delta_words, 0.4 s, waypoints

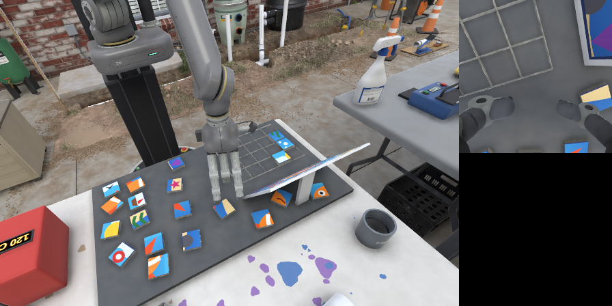R -57 523 485, 0 100 -4, 11 -4 -99, 49, tips 0 -37 159, 30 122 159, 0 35 162, -30 124 157. Base. Camera 590, -6 69 73, 100 8 0

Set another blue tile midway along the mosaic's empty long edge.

R left 5 down 15 near 102 ccw 25 open 1t500500500i500503497m500500500r500500501 B500500500
